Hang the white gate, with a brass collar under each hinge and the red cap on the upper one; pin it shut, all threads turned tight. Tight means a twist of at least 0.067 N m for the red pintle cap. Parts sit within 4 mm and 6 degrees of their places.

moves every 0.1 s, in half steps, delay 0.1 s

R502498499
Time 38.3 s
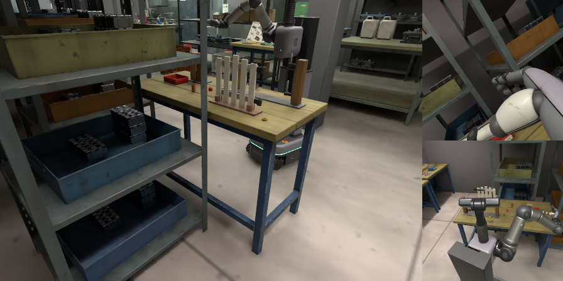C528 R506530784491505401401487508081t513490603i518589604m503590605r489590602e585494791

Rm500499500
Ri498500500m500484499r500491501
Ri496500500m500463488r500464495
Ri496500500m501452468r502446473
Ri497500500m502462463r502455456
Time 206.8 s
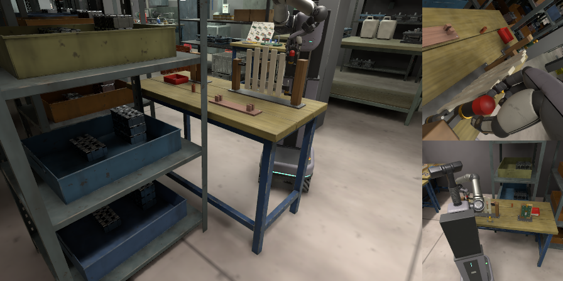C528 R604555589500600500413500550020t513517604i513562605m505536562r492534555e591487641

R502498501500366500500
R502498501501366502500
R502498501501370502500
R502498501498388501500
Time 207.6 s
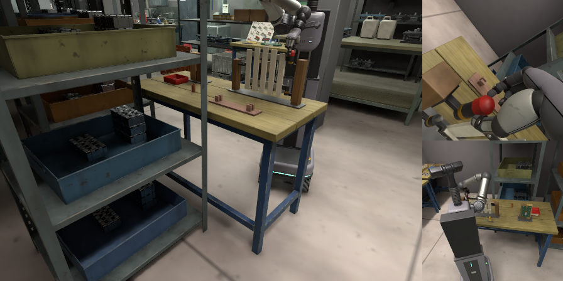C528 R604554589500600500439500421020t513517604i513562605m505536562r492534555e570484662

hold
R502500499500492500500
hold
hold
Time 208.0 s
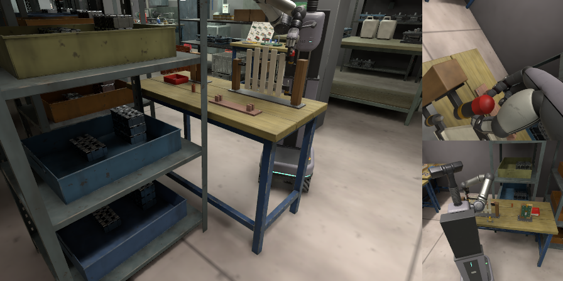C528 R604554590500600499451500413020t513517604i513562605m505536562r492534555e568485664

hold
R502498501500504500500t500505500i500495500
R502498501500512500500
R502498501500528500500
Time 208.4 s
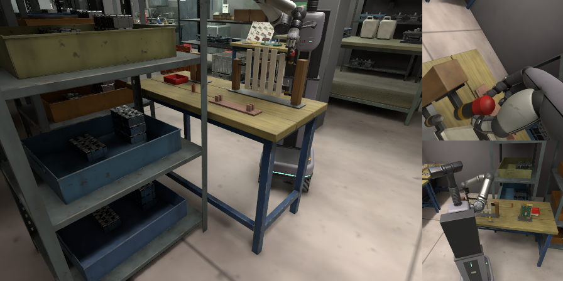C528 R604554589500600500451500413020t513517604i513562605m505536562r492534555e568485664

R502500499500548500500t500504500i500495500
R502500499500572500500t500504500i500495500
R504500499500596500500i499500500
R504498501500616500500t500504499i500495499
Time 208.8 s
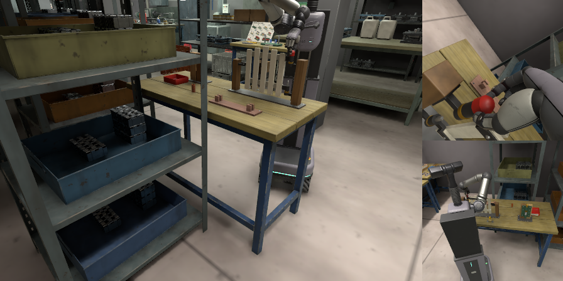C528 R603554589500600500426500432012t512522605i513557606m505536562r492534555e576482657

R504498501500630500500t502513496i502487496m500500498r500500498
R502500499500636500500t503521493i504479492m500500497
R502500499501638502500t503521492i504478491r500500497
R502498499501638502500t503522492i503478491m500500497
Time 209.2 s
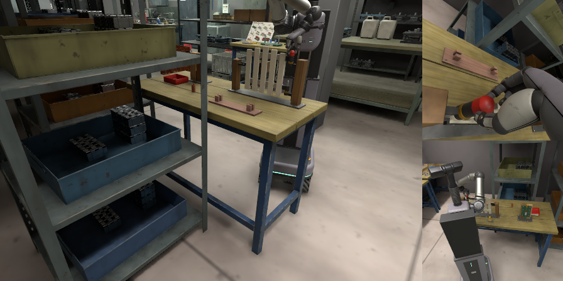C528 R604555589501600500400501491010t512523604i514555605m505536561r492534554e585482648

R502498499500636500500i501479492m500500497r500500498
R502498499500636500500t506522492r500500498
R502498501500638500500m500500497r500500498
R502498501500630500500
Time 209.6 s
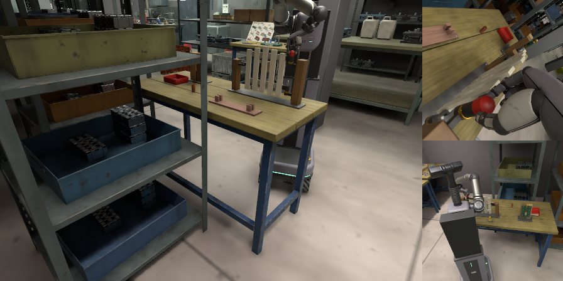C528 R604555589500600499425501566010t511524604i513555605m505536557r492534551e593489639

R502498501500618500500m500500497r500500498
R502498501500492500500
hold
Rt508522492m500501499r500501498
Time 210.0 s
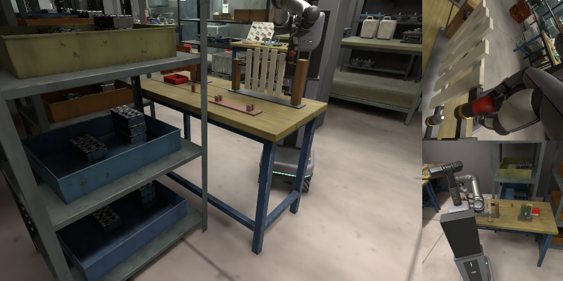C528 R603555589501600499474501597010t510524604i513555605m505536554r492534549e593494636

hold
Rt502522492m500501499
hold
R501498502500506500500r499501499
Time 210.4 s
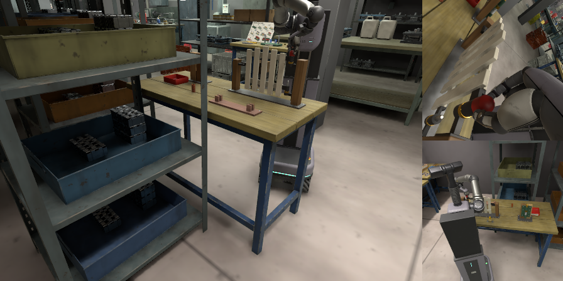C528 R604555589500600500453500588010t515524604i512555605m505537553r492535547e593492636

R501498502500514500500
R501498502500532500500
R501498502500552500500
R501498502500566500500
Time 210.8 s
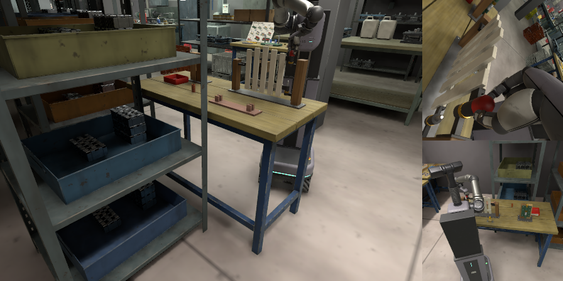C528 R604555589500600500460500592010t513524604i512555605m505538553r491536546e593493636

R501498502500570500500
R502498501500490500500
hold
hold
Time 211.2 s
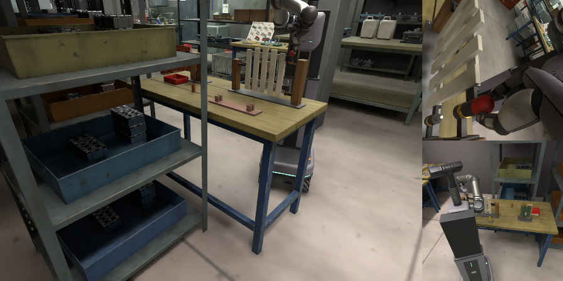C528 R604555589500600499489501599010t510524604i513555605m505538553r491536546e591495635

hold
hold
Rt503516495i503484495
Rt501506499i501494499
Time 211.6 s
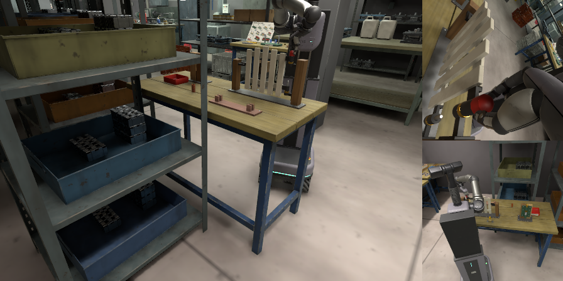C528 R604555589500600500474500597011t513523604i513556605m505538553r491536546e592494636

Rt500499500i500501500
Rt500498500i500502500
Rt500497500i500503500
Rt500496500i500504500
Rt500494500i500505500m500499504r500499504
Rt500496500i500503500m500498506r501498506
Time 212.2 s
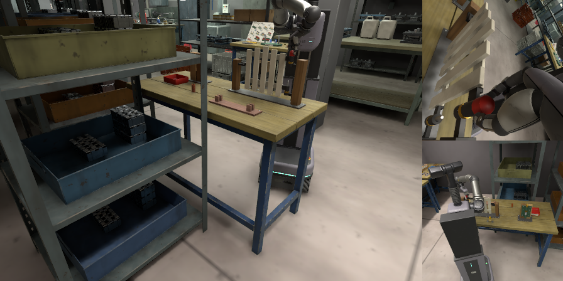C528 R604555589500600500474501596016t512520604i512559605m505538553r491536546e592494636

Rm500499507r501498507
Rm500500505
Rm500501504r500500503
Rr500500502
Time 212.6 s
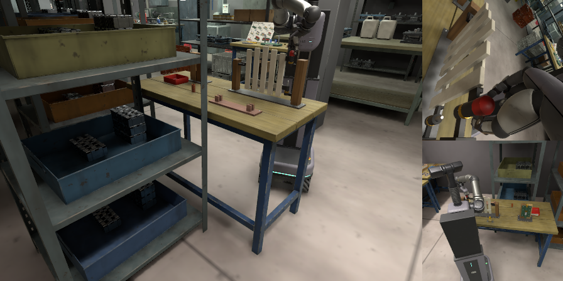C528 R604555589500600500473501596020t512516604i512562605m505536560r492534553e592494636

hold
hold
R502498501500504500500t500505500i500494500
R501498502500512500500
R500498500500526500500
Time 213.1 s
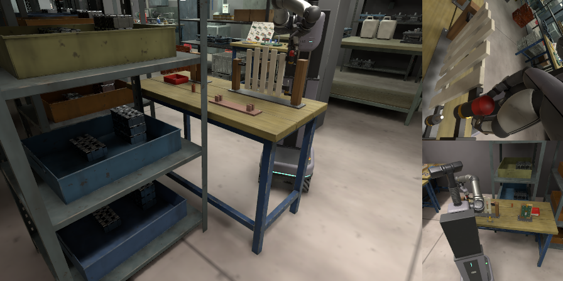C528 R604554589500600500474501597018t512518604i512560606m505537562r492534555e592494636

R500498500500546500500t500504500i500494500
R502498499500560500500t500504500i500499500
R502498501500568500500
R502500501500570500500t501509498i502488497
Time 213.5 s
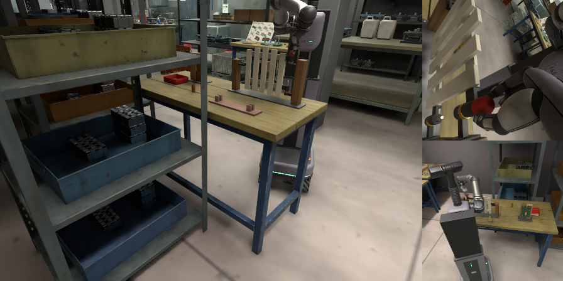C528 R604554589500600499501501600013t512522604i512557606m505537562r492534555e591496635

R501500502500572500500t503519494i504477492m500500497r500500498
R501498502500572500500t504527489i505470486e454514515
R500498500500572500500r500500497e439524521
R502498499500572500500t508528488i504471486m500500497e434528525
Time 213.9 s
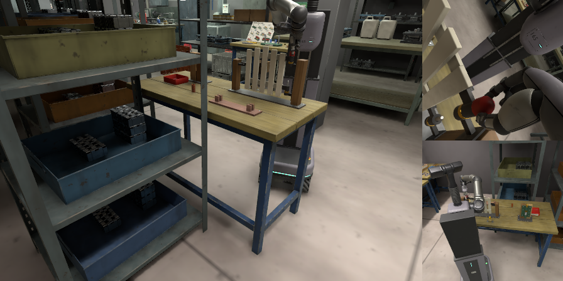C528 R604554589500600499542501591010t508524604i515554605m505537559r492534553e586497637

R502498499500490500500r500500498e510496497
Rt511527489m500500497r500500498
R501498502
Rt510527488i505472487m500500497r500500498
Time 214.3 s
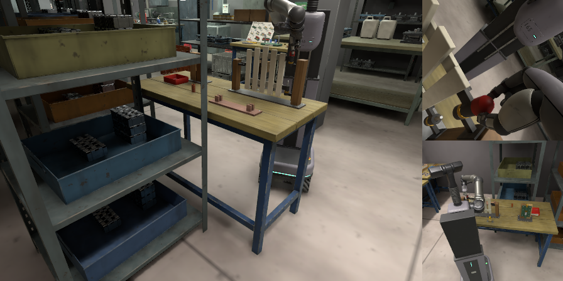C528 R604555589500600499545500589009t510524604i513554605m506537557r492534551e583498638

hold
R497498503500500500500t508528488m500500498r500500498
R497498503501506502500
R495500504501516502500m500501499r500501498e485506506
